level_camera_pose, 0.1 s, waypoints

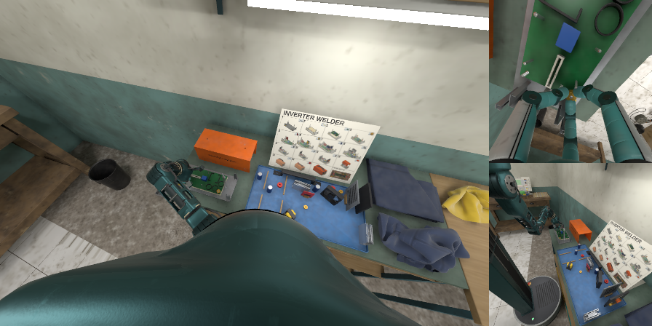R -283 724 355, -6 99 8, -35 5 -93, 11, tips 0 -12 151, 12 7 152, -14 8 152. Base. Camera 764, 0 84 54, 100 0 0
R429681339494599508465505407011t500500500i500500500m500500500 B500500500

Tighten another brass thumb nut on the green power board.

R429681339493599508465505407012t500499500i501500500m499500500 B500500501
